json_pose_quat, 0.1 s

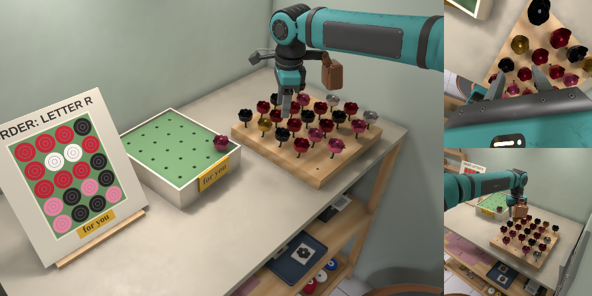R 649 17 947, -1 0 -100, 80 -60 -1, 56. Camera 71 706 1515, 60 -50 -63, -63 -77 1
{"arm": {"position": [0.649, 0.017, 0.947], "rotation": [0.002, -0.896, -0.445, 0.003], "gripper": 0.056}}

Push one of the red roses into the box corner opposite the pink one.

{"arm": {"position": [0.632, -0.051, 0.946], "rotation": [-0.006, -0.899, -0.437, 0.010]}}
